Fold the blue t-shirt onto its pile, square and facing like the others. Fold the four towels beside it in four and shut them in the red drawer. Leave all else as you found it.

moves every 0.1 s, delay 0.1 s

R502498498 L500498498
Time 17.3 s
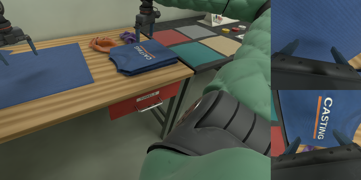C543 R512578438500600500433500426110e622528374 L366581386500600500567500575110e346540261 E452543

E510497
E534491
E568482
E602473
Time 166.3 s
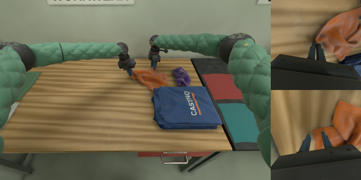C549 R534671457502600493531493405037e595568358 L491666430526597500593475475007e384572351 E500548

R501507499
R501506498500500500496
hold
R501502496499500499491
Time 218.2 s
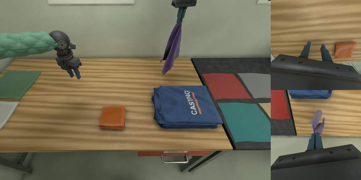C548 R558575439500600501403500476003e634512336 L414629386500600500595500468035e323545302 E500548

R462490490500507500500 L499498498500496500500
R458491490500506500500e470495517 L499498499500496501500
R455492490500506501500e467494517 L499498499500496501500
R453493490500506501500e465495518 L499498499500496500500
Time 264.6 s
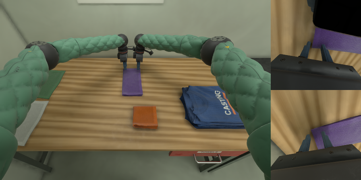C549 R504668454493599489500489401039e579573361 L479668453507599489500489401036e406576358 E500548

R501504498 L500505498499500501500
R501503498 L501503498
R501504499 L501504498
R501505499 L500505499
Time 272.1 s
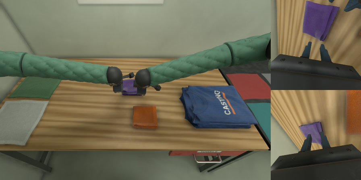C548 R506651385495588548489547413032e625556348 L474651390505588548512547413032e355565336 E500548

R499481495489516504500e497495502 L475481512489484496500
R498485496490517504500e495499503 L475484512490484496500
R498489496491517504500e496504502 L475488513491483496500e495497496
R497490498492516504500e497505502 L476490515492483496500
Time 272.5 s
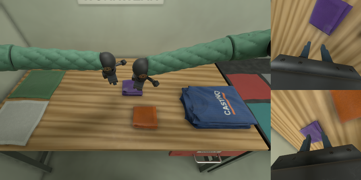C548 R505644383499594534466532411035e624553348 L464644395501594533534531411035e350560332 E500548

R497495498493515504500e496508502 L478495514493484497500
R495498498493516504500e492508504 L478498514493485497500
R492498499494516504500e490508505 L479497515494485497500
R488499499494515503500 L478499515494485497500
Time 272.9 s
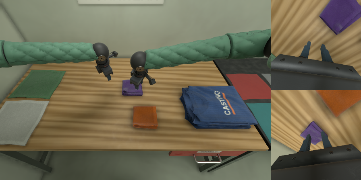C548 R503642382500597523445520419035e623555349 L455641402500597523555519419035e347559330 E500548

R485498500494515503500 L479498516495485497500
R481500498494515503500 L479499518495485498500
R477499499495515502500 L479498520495484498500
R474498499495516502500 L480498521495484498500
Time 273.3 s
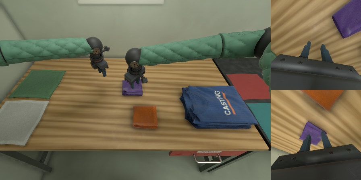C548 R497642382500599515428510432035e618558351 L445642409500599515572510431035e345560328 E500548

R470498499495517502500 L479498521495484498500
R468499498496517502500e467511512 L479498522495483499500
R466499498496516501500e465510512 L479498523496483499500
R463498499496516501500e461510512 L479499524496483499500e512502511
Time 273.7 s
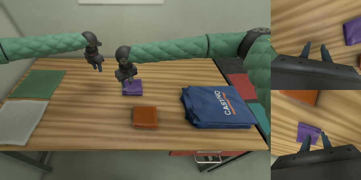C549 R485642382500600508413504450035e607561356 L436641418500600507586504450035e346561328 E500548

R459498499497517501500e459513511 L478498525497483500500
R458498499497518501500e458512510 L478498526497483500500
R457499499498518501500e455512509 L479497527498482500500
R454499499498518501500e453511508 L479498528498482500500
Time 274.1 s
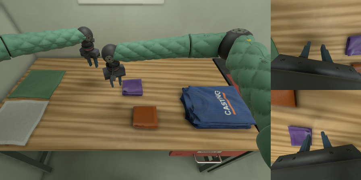C549 R469641382501600502404501472035e592564360 L428641428500600502596501471035e349560331 E500548

R455498498499517501500e454511506 L480497527499483500500
R463498498500514500500e460510504 L483498522500486500500
R475498499500509500500e472508502 L489498515500490501500
R487497499500505501500e483505501 L495497508
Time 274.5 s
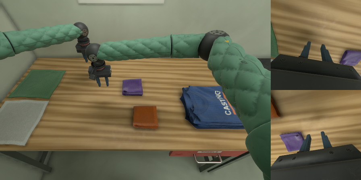C549 R451641382501600500400501495035e575567362 L419641439500600499600500495035e353560333 E500548

R497498499
L501498499501500500500
hold
hold
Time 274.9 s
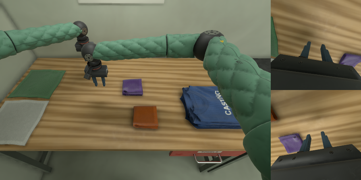C549 R448641382500600500400500500035e572567363 L418641442500600499600500500035e354560334 E500548

hold
hold
B500503500
B502511500
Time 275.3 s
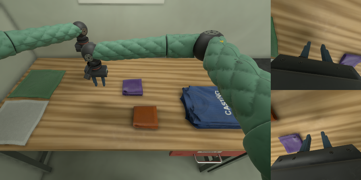C549 R448641382500600500400500500035e572567363 L418641442500600500600500500035e354560334 E500548

B504521500
B505532500
B506539500
B507543500
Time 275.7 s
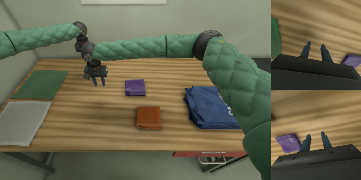C549 R446641382499600500400499500035e569567363 L416641442500600500600500500035e351561334 E500548

B508545501
B507541501
B506535500
B504524500
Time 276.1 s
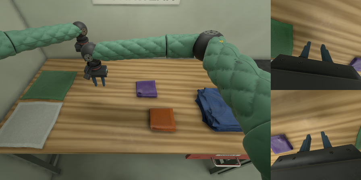C549 R448641382500600500400500500035e572567363 L418642442500600500600500500035e355560334 E500548

B502513501
hold
hold
hold
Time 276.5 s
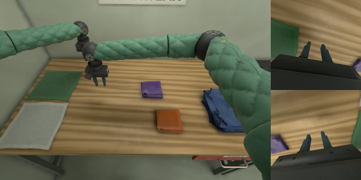C549 R449641381500600500400500500035e575567362 L419641441500600500600500500035e356560334 E500548

hold
hold
hold
hold
